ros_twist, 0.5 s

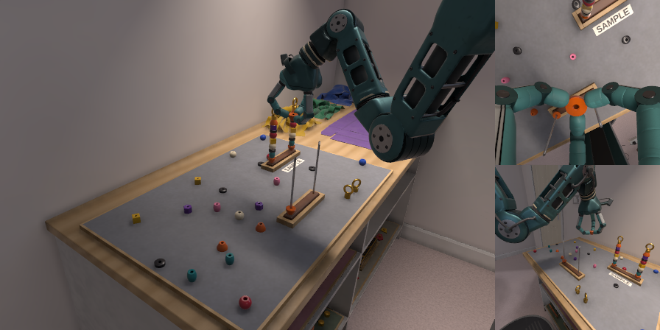R 456 -152 221, 17 -10 -98, -87 -49 -10, 20, tips 0 -19 136, 15 9 135, -16 9 135. Base. Camera 45 607 510, 53 -73 -44, -80 -59 2

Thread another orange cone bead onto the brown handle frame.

twist: {linear: {x: -0.132, y: -0.001, z: -0.015}, angular: {x: 0.00, y: 0.00, z: -0.10}}
gripper: {position: 0.006}
thumb: {thumb_x: 0.000, thumb_y: 0.000, thumb_z: 0.000}
index: {index_x: 0.000, index_y: 0.000, index_z: 0.000}
middle: {middle_x: 0.000, middle_y: 0.000, middle_z: 0.000}
cmd_vel: {linear: {x: 0.000, y: 0.000}, angular: {z: 0.000}}
